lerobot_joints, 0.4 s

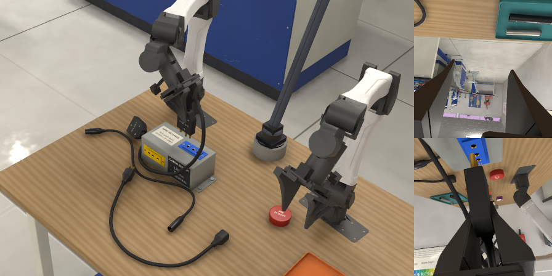R joints 27 -16 111 63 46 -60, 253 -102 183, -6 74 -67, -100 -9 -1, 18. L joints -15 -29 114 55 80 -17, 311 351 205, 66 0 -75, 7 100 6, 69. Camera 1180 922 1234, -55 -55 -63, -74 67 6
{"right_j1.pos": 26.7, "right_j2.pos": -16.0, "right_j3.pos": 110.8, "right_j4.pos": 62.8, "right_j5.pos": 46.2, "right_j6.pos": -59.8, "right_grip.pos": 24, "left_j1.pos": -15.4, "left_j2.pos": -29.4, "left_j3.pos": 114.0, "left_j4.pos": 54.9, "left_j5.pos": 79.9, "left_j6.pos": -16.7, "left_grip.pos": 92}

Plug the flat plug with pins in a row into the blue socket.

{"right_j1.pos": 30.9, "right_j2.pos": -16.0, "right_j3.pos": 116.6, "right_j4.pos": 52.1, "right_j5.pos": 46.2, "right_j6.pos": -54.6, "right_grip.pos": 11, "left_j1.pos": -15.4, "left_j2.pos": -29.4, "left_j3.pos": 114.0, "left_j4.pos": 54.9, "left_j5.pos": 79.9, "left_j6.pos": -16.7, "left_grip.pos": 92}
